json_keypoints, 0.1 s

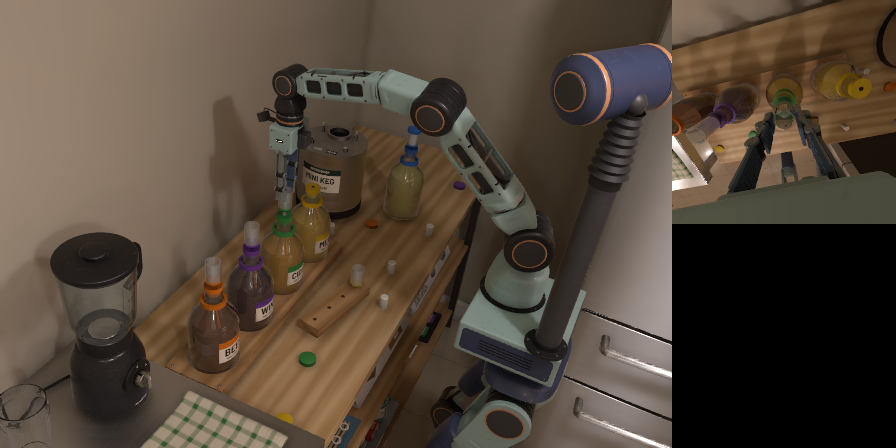R 612 49 318, -1 1 -100, 8 -100 -1, 34. Base. Camera -106 1317 1219, 34 -75 -56, -88 -47 9
{"arm": {"points": [612.9, 48.0, 438.1, 609.8, 75.4, 318.3, 614.3, 22.1, 318.0]}, "base": [0.0, 0.0, 0.000]}

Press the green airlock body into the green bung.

{"arm": {"points": [612.4, 48.3, 422.2, 609.7, 71.9, 302.3, 613.5, 26.3, 302.0]}, "base": [-0.1, 0.2, 0.000]}
